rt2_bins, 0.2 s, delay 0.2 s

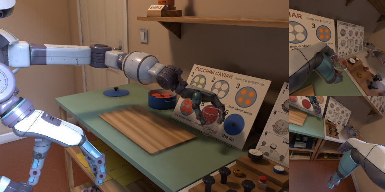R 490 -490 186, 0 0 -100, 100 0 0, 119, tips 21 -14 152, 30 130 154, 6 130 155. L 981 -97 128, 14 -72 -68, -98 -20 1, 58, tips 21 -16 153, 30 -94 154, 6 -96 155. Base. Camera 608 -1015 543, 11 94 -32, 99 -12 0

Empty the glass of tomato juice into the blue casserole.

0 128 128 128 128 128 128 0 128 128 128 128 128 128 128 128 128 128 125 105 127 128 128 162 128 128 128 128 128 128 128 128 128 128 128 128
